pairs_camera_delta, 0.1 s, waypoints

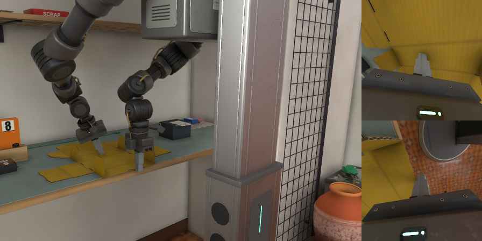R -148 168 1131, -2 98 22, 67 17 -72, 0. L -323 125 1292, 28 84 46, -91 39 -17, 0. Base. Camera 415, 2 -98 -21

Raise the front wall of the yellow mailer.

R: position x=-4 y=-1 z=+6 rotation rx=-0.5 ry=+0.1 rz=+0.3 | L: position x=+2 y=+5 z=+3 rotation rx=+0.1 ry=+0.0 rz=-0.2 | base forward=+0 left=+0 turn_left=-0.1
